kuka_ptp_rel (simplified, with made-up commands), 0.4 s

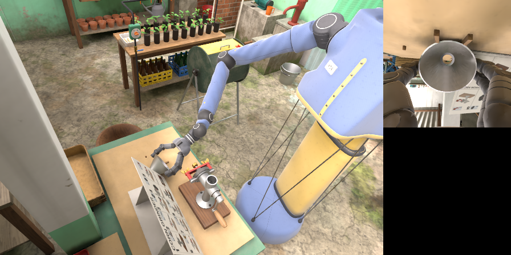R joints 48 37 -84 94 10 -36 -25, 917 -39 927, 82 34 -45, -39 92 0, 117, tips 0 -72 177, 15 68 178, -15 68 178. Torso joints 918. Base. Camera 1043 679 1964, -24 -65 -72, -96 25 9

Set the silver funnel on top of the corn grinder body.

GRIP(105.1)
SET_thumb({thumb_x 0.0, thumb_y 5.0, thumb_z -0.6})
SET_index({index_x 0.0, index_y -6.2, index_z -0.1})
SET_middle({middle_x 0.0, middle_y -6.0, middle_z -0.1})
